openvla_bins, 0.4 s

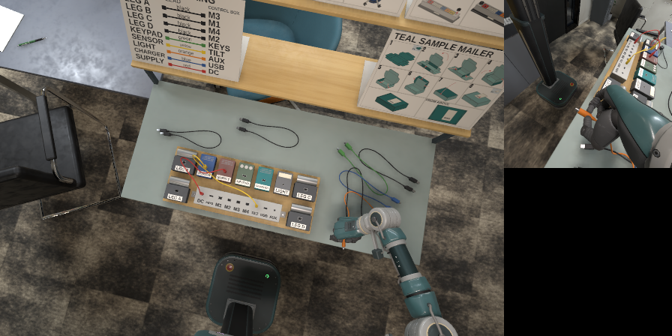R 327 260 1139, 17 50 85, -97 -4 22, 0, tips 18 37 105, 19 57 108, 7 45 62, -10 43 56, -22 41 51. Base. Camera 2155, -1 -16 -99

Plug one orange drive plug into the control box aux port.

89 91 107 128 137 172 0 128 125 131 127 130 130 128 128 128 128 128 128 128 129 128 128 128 128
